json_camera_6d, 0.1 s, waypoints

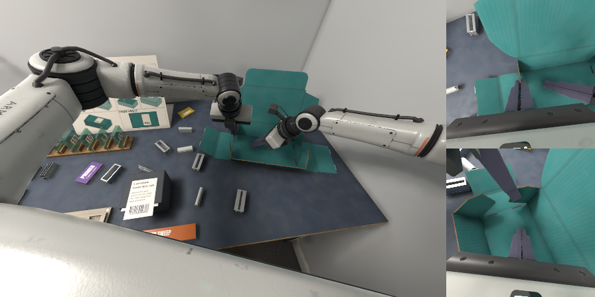R 133 -19 634, -41 24 88, 64 -61 46, 0. L 47 -71 618, 14 30 94, 98 12 -18, 3. Base. Head 12 52. Camera 506, 0 -62 -79
{"right": {"position": [0.133, -0.019, 0.634], "rotation": [-0.652, -0.752, -0.096, 0.640, -0.614, 0.462], "gripper": 0.000}, "left": {"position": [0.047, -0.071, 0.618], "rotation": [0.171, -0.947, 0.273, 0.975, 0.123, -0.182], "gripper": 0.003}, "base": [0.000, 0.000, 0.000], "head": [0.209, 0.909]}

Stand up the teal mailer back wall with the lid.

{"right": {"position": [0.135, -0.009, 0.646], "rotation": [-0.658, -0.749, -0.081, 0.641, -0.613, 0.462], "gripper": 0.005}, "left": {"position": [0.044, -0.042, 0.625], "rotation": [0.160, -0.939, 0.304, 0.976, 0.105, -0.189], "gripper": 0.003}, "base": [0.000, 0.000, 0.000], "head": [0.207, 0.907]}
